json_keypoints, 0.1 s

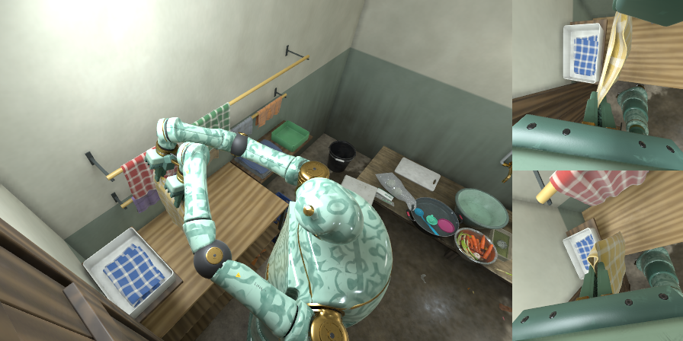R 563 -202 1511, 33 20 -92, -64 -67 -38, 3. L 464 -104 1511, 32 20 -93, -65 -67 -36, 3. Base. Camera 190 368 2275, 3 -65 -76, -99 -10 4
{"right": {"points": [523.5, -226.3, 1622.1, 570.6, -194.8, 1515.7, 555.9, -210.0, 1507.1]}, "left": {"points": [425.9, -127.8, 1622.7, 456.8, -111.8, 1507.3, 471.5, -96.6, 1515.6]}, "base": [0.0, 0.0, 0.000]}

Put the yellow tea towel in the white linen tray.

{"right": {"points": [523.0, -226.2, 1622.2, 569.3, -195.5, 1515.4, 556.4, -209.0, 1507.8]}, "left": {"points": [425.6, -127.7, 1622.9, 457.5, -110.7, 1508.0, 470.4, -97.3, 1515.3]}, "base": [20.6, -3.0, 0.042]}
